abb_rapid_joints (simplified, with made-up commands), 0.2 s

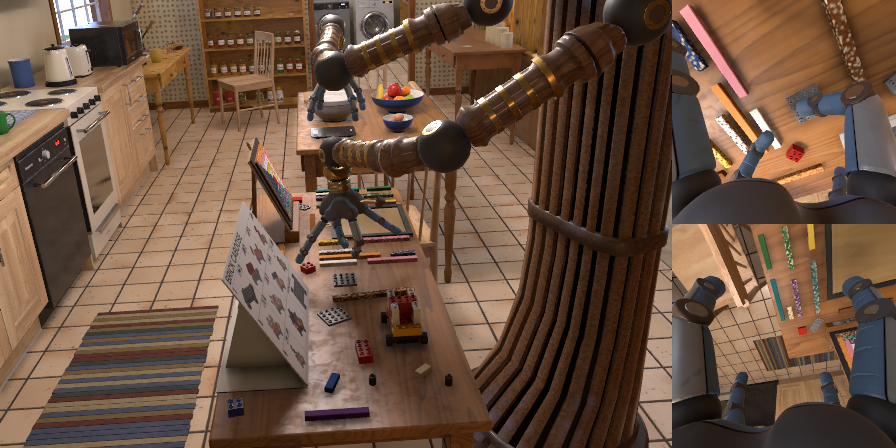R joints 29 66 79 96 -66 -102 -130, 259 -852 1074, 0 0 -100, 98 18 0, 195, tips 0 -110 179, 109 0 179, 0 109 179, -109 0 179. L joints -14 56 -88 67 62 -84 -10, 492 -264 831, -8 9 -99, 5 100 8, 52, tips 0 36 168, 146 0 157, 0 -35 165, -146 0 157. Torso joints 483. Base. Camera 1150 1199 1598, -36 -85 -39, -91 41 -4
T_ROB_R: MoveAbsJ [28.7,66.1,78.9,95.9,-66.5,-102.3,-129.7], v10, fine, tool0;
T_ROB_R: g_MoveTo 195.4;
T_ROB_R: Set_thumb [0.0,-109.6,178.9];
T_ROB_R: Set_index [109.4,0.0,179.0];
T_ROB_R: Set_middle [0.0,109.5,179.0];
T_ROB_R: Set_ring [-109.4,0.0,179.0];
T_ROB_L: MoveAbsJ [-14.0,56.5,-88.1,67.1,62.1,-84.4,-9.8], v10, fine, tool0;
T_ROB_L: g_MoveTo 51.9;
T_ROB_L: Set_thumb [0.0,36.3,167.5];
T_ROB_L: Set_index [146.4,0.0,157.3];
T_ROB_L: Set_middle [-0.1,-35.2,165.1];
T_ROB_L: Set_ring [-145.7,-0.3,157.4];
Set_torso [482.9];
Set_base [0.0,0.0,0.0];

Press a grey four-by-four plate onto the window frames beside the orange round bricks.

T_ROB_R: Set_middle [0.0,109.4,179.0];
T_ROB_L: MoveAbsJ [-12.9,56.4,-88.8,68.1,61.5,-83.6,-12.2], v30, fine, tool0;
T_ROB_L: g_MoveTo 50.0;
T_ROB_L: Set_thumb [0.0,36.3,166.5];
T_ROB_L: Set_index [145.3,0.0,157.3];
T_ROB_L: Set_middle [-0.1,-35.2,164.1];
T_ROB_L: Set_ring [-145.7,0.7,157.4];
Set_base [-0.1,-0.1,0.0];
